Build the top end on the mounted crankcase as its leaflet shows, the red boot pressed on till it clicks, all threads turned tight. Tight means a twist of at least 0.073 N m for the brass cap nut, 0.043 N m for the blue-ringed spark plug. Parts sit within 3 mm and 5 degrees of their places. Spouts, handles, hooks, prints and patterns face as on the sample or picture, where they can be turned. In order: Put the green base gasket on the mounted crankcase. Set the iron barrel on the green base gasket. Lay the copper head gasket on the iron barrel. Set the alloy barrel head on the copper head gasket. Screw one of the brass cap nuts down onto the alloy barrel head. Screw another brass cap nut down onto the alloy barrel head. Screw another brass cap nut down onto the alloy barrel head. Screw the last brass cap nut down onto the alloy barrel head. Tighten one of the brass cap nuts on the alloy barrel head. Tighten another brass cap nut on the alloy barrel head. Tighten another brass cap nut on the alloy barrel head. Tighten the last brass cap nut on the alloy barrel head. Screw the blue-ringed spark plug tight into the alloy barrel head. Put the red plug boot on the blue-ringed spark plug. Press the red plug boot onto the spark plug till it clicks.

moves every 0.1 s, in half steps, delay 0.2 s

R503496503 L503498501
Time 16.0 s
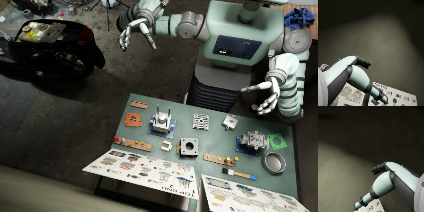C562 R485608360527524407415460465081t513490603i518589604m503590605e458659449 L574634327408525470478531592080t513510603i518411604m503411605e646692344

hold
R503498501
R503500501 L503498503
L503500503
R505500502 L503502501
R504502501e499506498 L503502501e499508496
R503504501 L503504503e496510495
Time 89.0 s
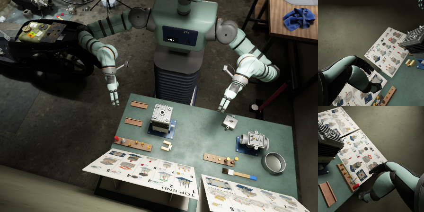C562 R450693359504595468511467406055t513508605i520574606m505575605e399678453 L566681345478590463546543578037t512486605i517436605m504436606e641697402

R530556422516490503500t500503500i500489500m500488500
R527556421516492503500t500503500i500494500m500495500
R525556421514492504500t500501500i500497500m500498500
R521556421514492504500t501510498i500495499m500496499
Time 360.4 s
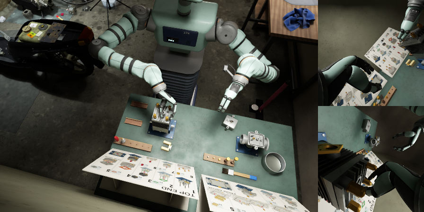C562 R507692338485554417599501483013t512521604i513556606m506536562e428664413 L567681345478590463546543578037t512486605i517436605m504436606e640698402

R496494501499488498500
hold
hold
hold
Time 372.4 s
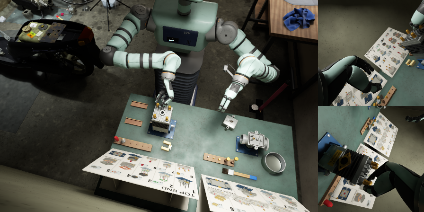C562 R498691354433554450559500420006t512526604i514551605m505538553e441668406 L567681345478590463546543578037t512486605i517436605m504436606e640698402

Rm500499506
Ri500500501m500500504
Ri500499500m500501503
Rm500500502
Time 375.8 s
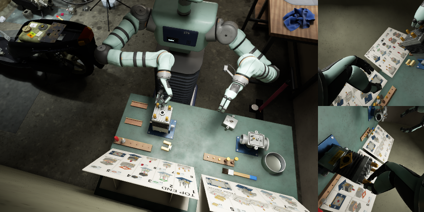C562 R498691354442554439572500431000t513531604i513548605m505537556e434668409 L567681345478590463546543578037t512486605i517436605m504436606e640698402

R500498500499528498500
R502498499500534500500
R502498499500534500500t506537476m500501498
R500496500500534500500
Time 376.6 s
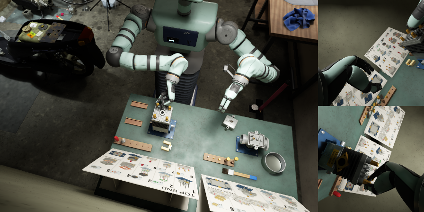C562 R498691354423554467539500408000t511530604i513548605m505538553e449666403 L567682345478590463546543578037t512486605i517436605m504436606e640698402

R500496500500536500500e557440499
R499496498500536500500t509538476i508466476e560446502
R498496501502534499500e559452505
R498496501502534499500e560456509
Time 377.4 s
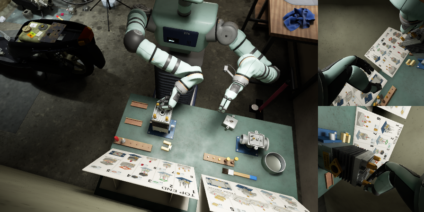C562 R498691353416554507491499400002t510528605i514546604m505538553e473643404 L567682345478590463546543578037t512486605i517436605m504436606e640698402

Rt506536477i508467477
R495498504500500500500
hold
hold
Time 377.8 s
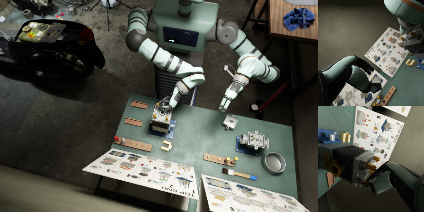C562 R499691353416554510488500401000t514532603i514546605m505538553e475642404 L567681345478590463546543578037t512486605i517436605m504436606e640697402

hold
Rt505531482i507471481
Rt502514494i503486494
Rt500499500i500501500
Rt500499500i499501500
Rt499499500i497501500
Rt500499499i499500499
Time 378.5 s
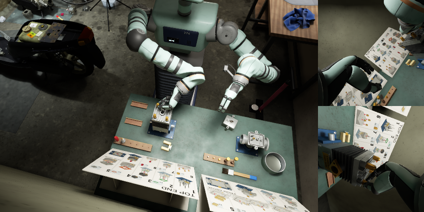C562 R499691354416554510487499401000t515532604i517548605m505538553e475642404 L567681345478590463546543578037t512486605i517436605m504436606e640697402

Rt499496499i499503499
Rt499492500i499508499m500501503
Rt498491501i498509500m500499506
Rt499495502i499506501m500498507
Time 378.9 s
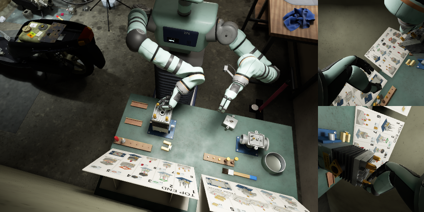C562 R499691353416554510487499401003t515529603i514550605m505538553e475642404 L567681345478590463546543578037t512486605i517436605m504436606e640698402

Rt499498501i500501501m500499504
hold
Ri500498500m500500502
Rt500501500m500500503
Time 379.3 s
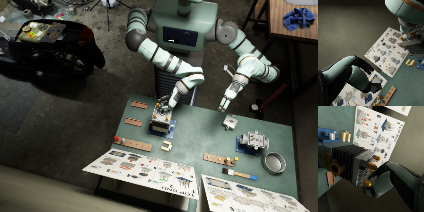C562 R499691354416554510488500401014t513521605i513559605m506537559e475642404 L566681345478590463546543578037t512486605i517436605m504436606e640698402

hold
hold
R497498503500488500500
R494498506500472500500
R493498509501464497500
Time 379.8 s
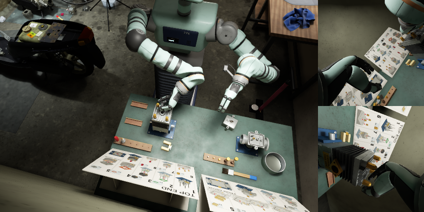C562 R499691353416554509489500401012t513522605i513557605m506537562e475642404 L567681345478590463546543578037t512486605i517436605m504436606e640698402

R494496508501464497500
R496496508500464500500e444536496
R498498507500464500500
R496498508500466500500
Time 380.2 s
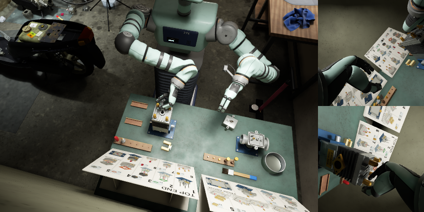C562 R498691354417555487516500401012t513522605i513557605m506537562e463645404 L566681345478590463546543578037t512486605i517436605m504436606e640698402

R496498506500466500500
R496498506500464500500
R494498508498464501500
R494496508500464500500
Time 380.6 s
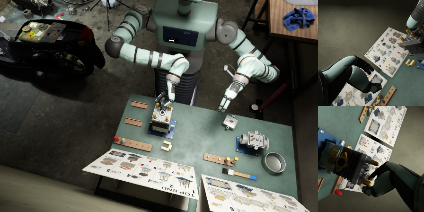C562 R498691354423555468539500408012t513522605i513557605m506537562e451652404 L567681345477590463546543578037t512486605i517436605m504436606e640698402

R496496506500464500500
R496498506500464500500
R494498506500464500500
R493498505500464500500
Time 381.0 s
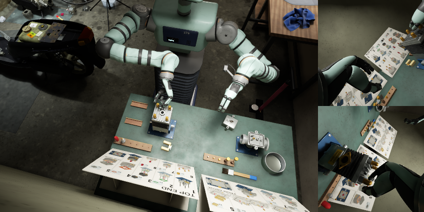C562 R497691354436554445565500424012t513522605i513557605m506537562e439657408 L567681345478590463546543578037t512486605i517436605m504436606e640698402

R495496504500464500500
R496498506500466500500
R494498506500466500500
R493496505500464500500
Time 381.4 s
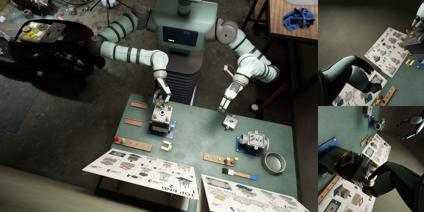C562 R497691354453554430583501445012t513522605i513557605m506537562e428659414 L566681345478590463546543578037t512486605i517436605m504436606e640698402

R493498505501462497500
R495498504501464497500
R495498504500464500500
R495498504500464500500
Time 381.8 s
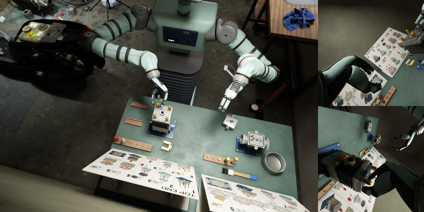C562 R497691355474555420595500470012t513522605i513557605m506537562e419660422 L566681345478590463546543578037t512486605i517436605m504436606e640698402

R495496504500464500500
R496496501499476498500
R498496501499490498500
hold
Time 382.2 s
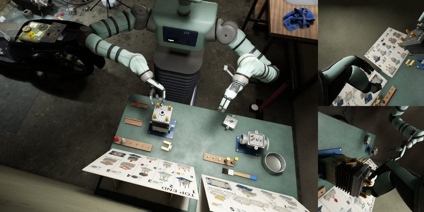C562 R496691355494555416600501493012t513522605i513557605m506537562e413658428 L566681345478590463546543578037t512486605i517436605m504436606e640698402

hold
R503496503500502500500
R506496504t500503500i500497500
Rt500505500i500495500
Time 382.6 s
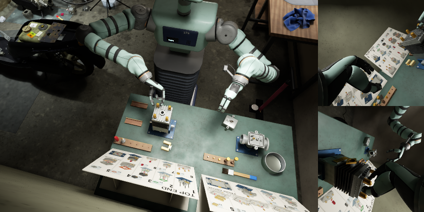C562 R496691354498554416600500497012t513522605i513557605m506537562e413657429 L566681345478590463546543578037t512486605i517436605m504436606e640698402

R501498504i500495500
Rt500505500i501495500
Rt500505500i501495500
Rt500505500i501495500
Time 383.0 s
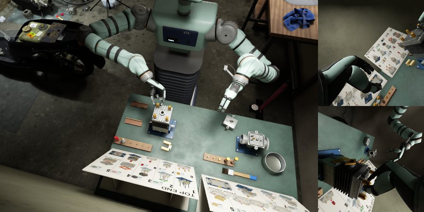C562 R497691355497554416600500497006t513526605i513552605m506537562e413657429 L566681345478590463546543578037t512486605i517436605m504436606e640698402

Rt500501500i500498500
Rt501516494i502485494m500500499
Rt504530485i506471484m500500497
Rt506538475i509464474
Rt505537476m500500497
Rt505538476i508464474m500500497
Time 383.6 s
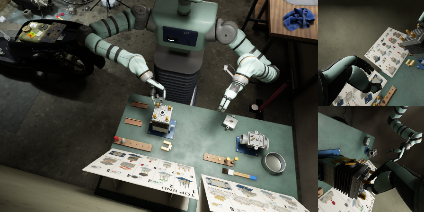C562 R497691355497554416600500497000t513530604i513548605m506537560e413658429 L566681345478590463546543578037t512486605i517436605m504436606e640698402

hold
Rm500500497
hold
R501498502500502500500
R501498504500514500500i508464475m500500498
R503498503500526500500
R505498502500532500500
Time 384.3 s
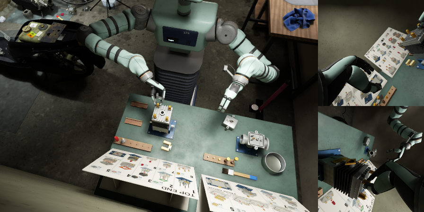C562 R497691355497554416600500496000t513530604i514548605m506537556e413658428 L566681345478590463546543578037t512486605i517436605m504436606e640698402

R505498502500534500500m500501498
R504496501498534501500
R503496501499534503500
R503496501501534502500e537494466
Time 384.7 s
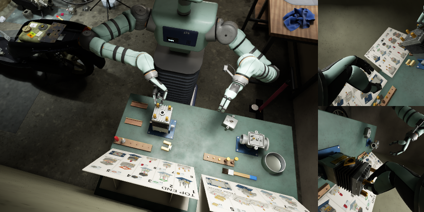C562 R497691355479555419597500474000t511530604i514547605m506537554e417661423 L566681345478590463546543578037t512486605i517436605m504436606e640698402

R503496501500534500500t509539475
R503496501500534500500
R501496502500532500500i508467477
R498496501499520503500
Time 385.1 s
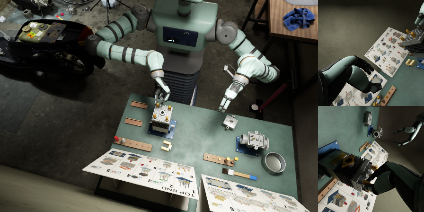C562 R498691355459555427587500451001t510529605i514546604m506538553e424661416 L567682345478590463546543578037t512486605i517436605m504436606e641698402

R495498498499508503500
hold
hold
R496498501
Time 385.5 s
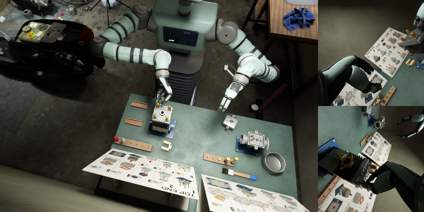C562 R499691355448554434579500439000t514532604i514545604m506538553e430660412 L567681345478590463546543578037t512486605i517436605m504436606e640698402

hold
hold
hold
R499498503
hold
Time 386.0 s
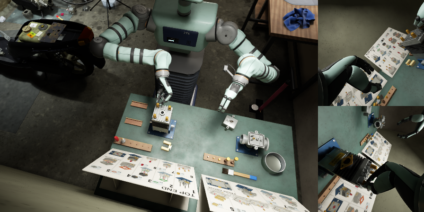C562 R499691355448554434579500438000t514532604i514545604m506538553e431660412 L567681345478590463546543578037t512486605i517436605m504436606e640698402

hold
Rt504535478i508467476
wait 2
Rt502530482i508468478m500500501
Rt499516492i504481490m500500503
Rt497495501i500501499m500497506
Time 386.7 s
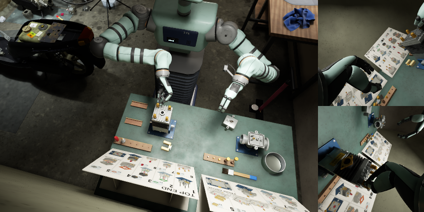C562 R499691356448554434578500438000t516536603i514546605m506538553e431660412 L567681345478590463546543578037t512486605i517436605m504436606e640698402

Rt496486502i499510501m499499508
Rt496485502i499512501
Rt496485501i499511501
Rt498493500i500504500m500500502
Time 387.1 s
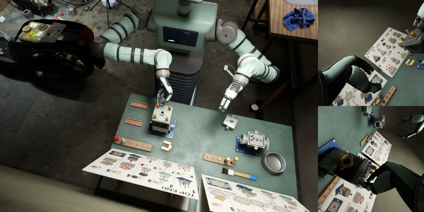C562 R499691356448554434578500438001t515530604i513551605m505536560e431660412 L567681345478590463546543578037t512486605i517436605m504436606e640698402

Rt500499500
Rt500502500i500499500
hold
R499496503
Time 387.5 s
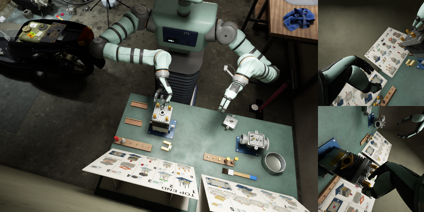C562 R498691355448554434579500438015t512520604i513557605m505537562e431660412 L566681345478590463546543578037t512486605i517436605m504436606e641698402

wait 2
R496484499
R495470498
R496466499
R499468503
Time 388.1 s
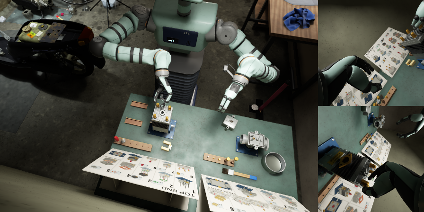C562 R498689355448554434579500438013t512522604i513557605m505537562e431659412 L567681345478590463546543578037t512486605i517436605m504436606e641698402

R499480503
hold
R499496503
hold
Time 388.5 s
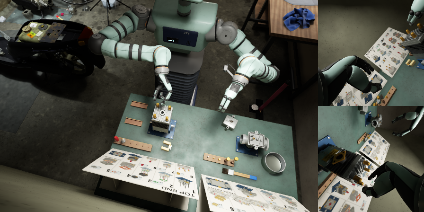C562 R498684354448554434579500438013t512522604i513557605m505537562e430656413 L567681345478590463546543578037t512486605i517436605m504436606e641698402

hold
Rt500497501i500505501m500500503
Rt500487502i501515502m499502517
Rt500476501i504524501m499520536
Rt500473498i506526498m499546538
Rt501479497m501546525
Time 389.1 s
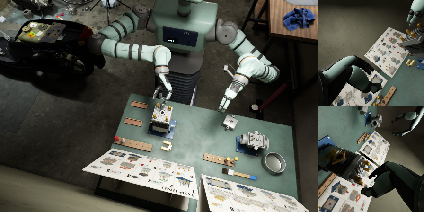C562 R498684355448554434579500438019t512518605i513563607m505536568e430656413 L567681345478590463546543578037t512486605i517436605m504436606e641698402

Ri504509497m501535507
Rm501517500
hold
R494496502501502497500t500502501i500498501m500497500
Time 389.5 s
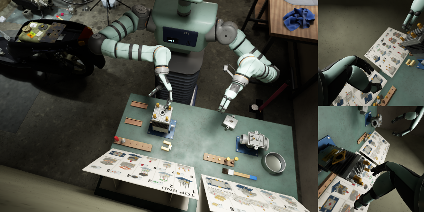C562 R498684354448554434579500438081t513491604i519588605m505582606e430656413 L567681345478590463546543578037t512486605i517436605m504436606e641698402

R475492494510506492500t499508501i500493500m500489500
R454488482518512485500t500511501i500490500m500489500
R439492477521516480500t500512501i500491500m500489500
R435504476522518478500i500491500m500488500
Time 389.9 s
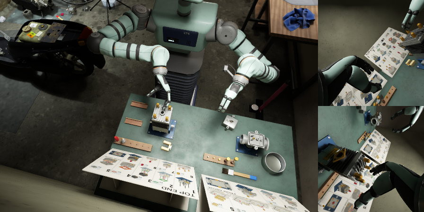C562 R496684354448558437577500437080t513491604i520583606m505584605e429655414 L567681345478590463546543578037t512486605i517436605m504436606e641698402

R436518474522518478500t500506499i500490500m500488500
R436528469522518478500t500503498i500491499m500488499
R439534466519518476500t500507499i500491499m500488500
R445540464519518474500t500510500i500489500m500493500
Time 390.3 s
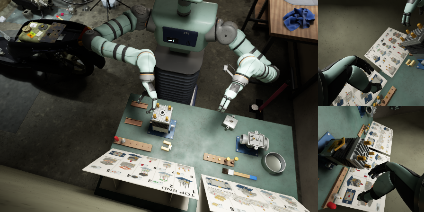C562 R481687348453577457567500426051t513505605i520569606m505568606e422656419 L566681345478590463546543578037t512486605i517436605m504436606e641698402

R446546460519518474500t500511500i500495500m500495500
R447548457517518475500t500511500i500495500m500497500
R448550455516520473500t500502499m500497499
R449548452516518473500t501514497i499489498m500491497
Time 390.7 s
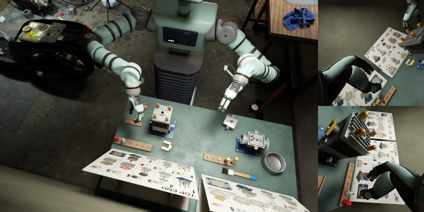C562 R469697339464590476556500417031t513515605i520559605m505558605e419662421 L566681345478590463546543578037t512486605i517436605m504436606e641698402

R450546454514518474500t500503500i500498500m500499500
R451546458512518473500t499502501
R458544466511518471500t500507499i500498500m500498500
R468542475510516473500t499500500i500502500m500502500
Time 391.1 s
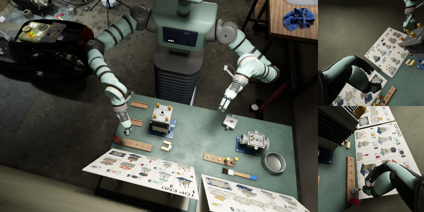C562 R458709329482598492544500410017t514524604i519553605m505553604e421669419 L566681345478590463546543578037t512486605i517436605m504436606e641698402

R481534488506512481500
R492520496502508489500m500503501
R496510501
R499502503
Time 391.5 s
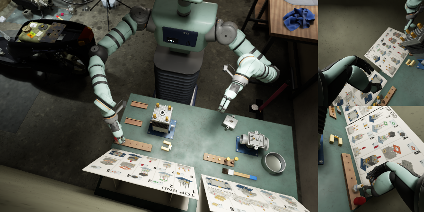C562 R453718324499600500534500406019t513524604i520555605m505556605e424676416 L566681345478590463546543578037t512486605i517436605m504436606e641698402

R501498504500500500500
R501498504
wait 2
R501510502
R501522504
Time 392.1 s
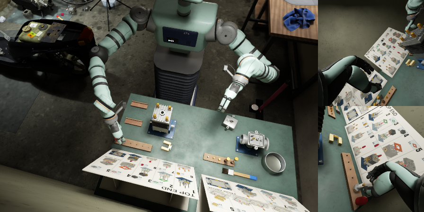C562 R453719324500600500533500406021t512523604i520556605m505556605e424677416 L566681345478590463546543578037t512486605i517436605m504436606e641698402

R499526504
R499526503
R501526502
R501524504
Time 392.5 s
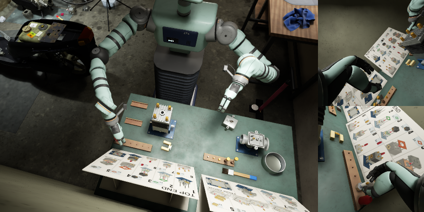C562 R452725324500600500533500406021t512523604i520556605m505556605e424680416 L566681345478590463546543578037t512486605i517436605m504436606e641698402

R499512504
hold
hold
Rt500502500i500499500m500497500
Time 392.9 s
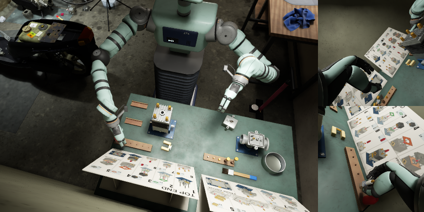C562 R453729324500600500533500406021t512523604i520556605m505556605e425682417 L566681345478590463546543578037t512486605i517436605m504436606e641698402

Rt500504500i500496500m500495500
Rm500495500
Rt500504500i500496500m500495500
Rt500503500i500496500m500495500
Rt500503500i500496500m500495500
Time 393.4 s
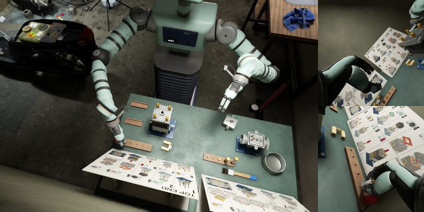C562 R453729324500600500533500406014t513526604i520553605m505552605e425682417 L566681345478590463546543578037t512486605i517436605m504436606e641698402

Rt500503500i500496500m500495500
Rt500503500i500496500m500495500
Rt500499500i500496500m500500499
Ri500495500
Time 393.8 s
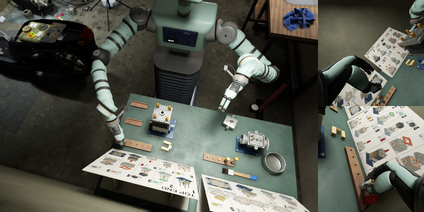C562 R453729324500600500533500406006t513529604i520548605m505547606e425682417 L566681345478590463546543578037t512486605i517436605m504436606e641698402

Rt500504499i500499500m500497499
Rt501510497i499498498m500494498
hold
Rt501510497i499497498
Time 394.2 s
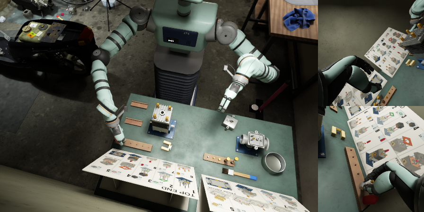C562 R453729324500600500533500406005t513528604i520546606m505546605e425682417 L566681345478590463546543578037t512486605i517436605m504436606e641698402

Rm500495498
hold
hold
R501468504500498500500
